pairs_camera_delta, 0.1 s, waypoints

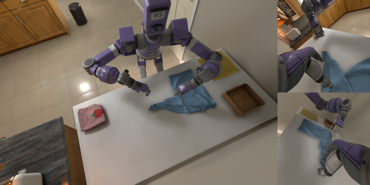R 28 -6 1003, 9 46 88, 99 5 -13, 47, tips 15 16 124, 21 78 126, 4 78 126, -12 78 122. L 304 0 977, 9 47 88, 97 -23 3, 52, tips 15 0 126, 15 -91 128, 6 -44 73, -10 -41 65. Base. Camera 1833, -9 -47 -88

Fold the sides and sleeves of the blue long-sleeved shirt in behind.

R: position x=+6 y=+13 z=+4 rotation rx=-0.1 ry=-0.7 rz=-1.3 grip=+1 thumb thumb_x=+0 thumb_y=+1 thumb_z=+0 index index_x=+0 index_y=-1 index_z=+0 middle middle_x=+0 middle_y=-1 middle_z=+0 ring ring_x=+0 ring_y=-1 ring_z=+0 | L: position x=-9 y=+5 z=+10 rotation rx=-0.5 ry=-0.7 rz=-0.2 grip=-6 thumb thumb_x=+0 thumb_y=+3 thumb_z=-1 index index_x=+0 index_y=-7 index_z=-2 middle middle_x=+0 middle_y=+0 middle_z=+1 ring ring_x=+0 ring_y=+0 ring_z=+1 | base forward=+0 left=+0 turn_left=+0.0
